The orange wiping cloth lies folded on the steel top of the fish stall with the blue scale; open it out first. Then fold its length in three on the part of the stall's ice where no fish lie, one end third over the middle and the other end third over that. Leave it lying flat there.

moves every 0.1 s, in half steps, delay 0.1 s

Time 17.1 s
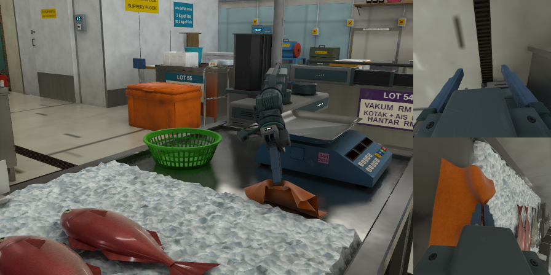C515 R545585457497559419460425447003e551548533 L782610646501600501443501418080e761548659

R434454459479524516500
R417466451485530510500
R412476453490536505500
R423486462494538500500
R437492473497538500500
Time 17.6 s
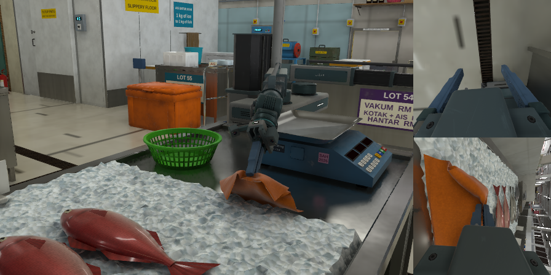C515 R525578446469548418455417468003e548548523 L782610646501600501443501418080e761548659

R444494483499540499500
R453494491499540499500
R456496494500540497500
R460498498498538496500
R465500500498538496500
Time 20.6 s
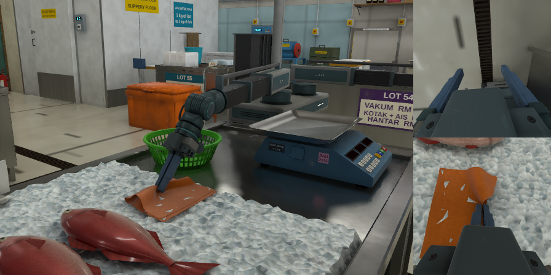C515 R474595465461576448420500560003e508548522 L782610646501600501443501418080e761548660

hold
R500496500500500500540
R500496500500500500540
R500496503500500500540
R500496503500500500540
R500496503500500500529
hold
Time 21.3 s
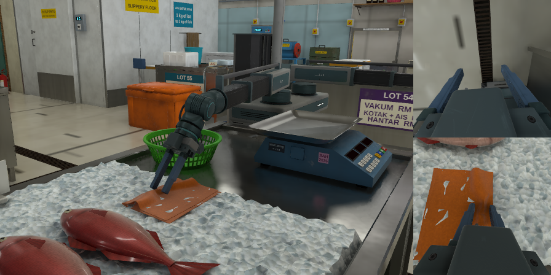C515 R474595465461576448420500560037e508548522 L782610646501600501443501418080e761548660

hold
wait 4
R501476501490500507495
R507460496481498515500
R535462478483498512500
R564478456490496507500
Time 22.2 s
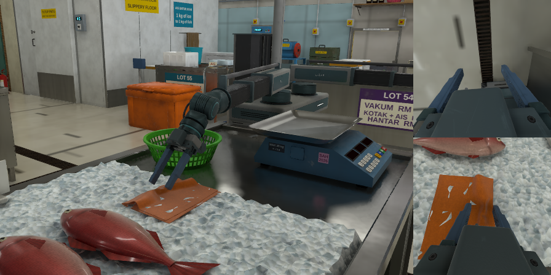C515 R477590463456568441419500559040e513548524 L782610646501600501443501418080e761548660

R581492444496496502500
R578502447501494496500
R564512456505496491500
R544516471510498490500
R525510485
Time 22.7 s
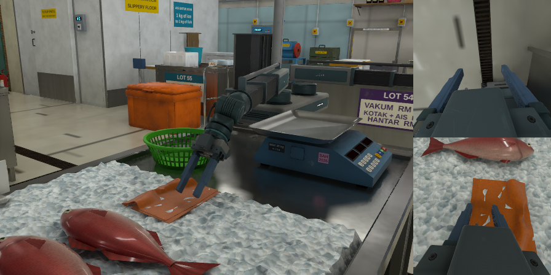C515 R495592450461571441418502557039e526548512 L782610646501600501443501418080e761548659

R507502498503500497500
hold
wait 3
R499498501
R497500503503500497500
R496504504504500496500
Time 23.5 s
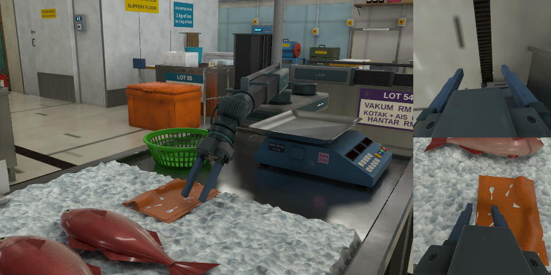C515 R496593449462573443418502557039e526548510 L782610646501600501443501418080e761548660

R496504504504500496500
R497502503504500498500
R500502503504498498500
R501504501504498496500
R499504501504500496500
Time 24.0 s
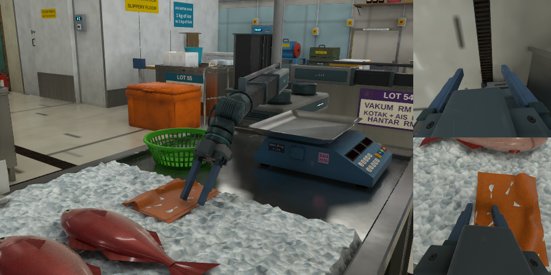C515 R495595450464576445417502556039e524548509 L782610646501600501443501418080e761548660

R500496503500500500500
hold
hold
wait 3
R499496501499502499460
hold
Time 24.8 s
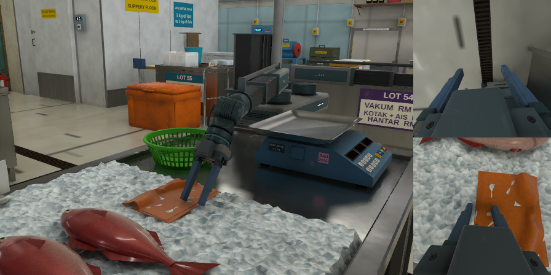C515 R495596450465576446417502556039e524548509 L782610646501600501443501418080e761548660

R499496501500500500500
hold
hold
hold
hold
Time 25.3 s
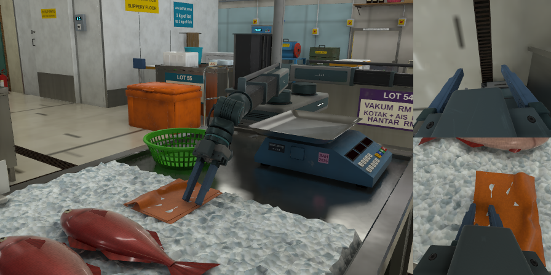C515 R495596450465576446417502556011e524548509 L782610646501600501443501418080e761548660

hold
hold
hold
hold
hold
R500496503491500483500
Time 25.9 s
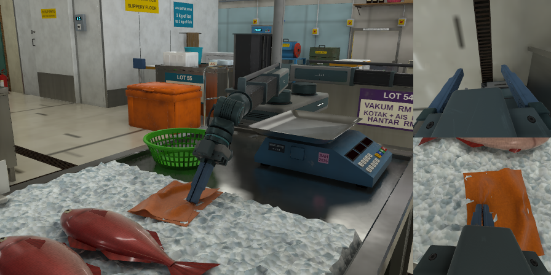C515 R495596450465576446417502556002e524548509 L782610646501600501443501418080e761548660

R497494503481500468500
R496486504476500458500
R496476504472498454500
R492464506470498450500
R486456509470498450500
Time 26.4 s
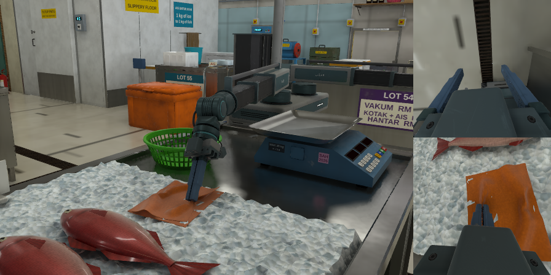C515 R494593450489572431424539552002e508548519 L782610646501600501443501418080e761548660

R479448510472496451500
R471440516473494450500
R453434524472496451500
R434428534473496455500
R418438543478498465500
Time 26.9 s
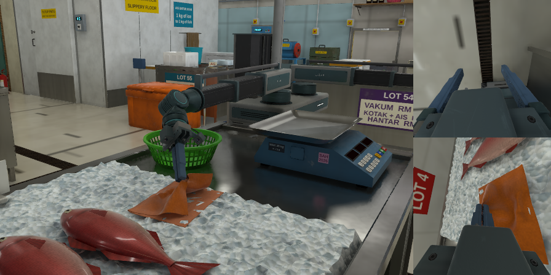C515 R485579454519550416449579535002e483548531 L782610646501600501443501418080e761548660

R406452546484498476500
R401470549490500488500
R397488551
R398508552504500507500
R398528552512500517500
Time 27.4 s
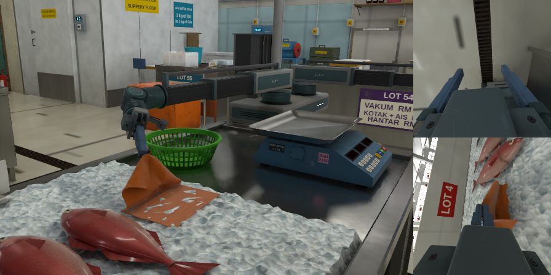C515 R459572467527538412461588527002e457548544 L782610646501600501443501418080e761548660

R408548548521500528500
R416562542527500539500
R440564531528502546500
R460556522528504549500
R476542513524506547500
